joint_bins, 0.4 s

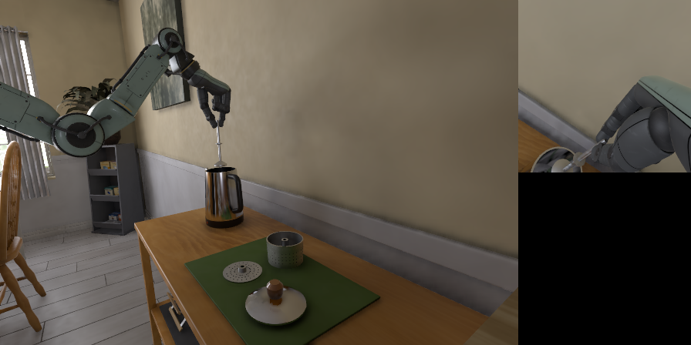R joints -20 52 88 -6 -99 6, 773 247 343, 8 2 -100, 98 19 8, 0, tips 20 46 149, 22 68 150, 8 53 76, -14 51 68. Torso joints 574. Camera 559 -649 337, 36 92 -18, 93 -37 -5

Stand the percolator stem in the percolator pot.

128 123 128 128 133 129 0 128 128 128 128 128 128 128 128 128 128 128 128 128
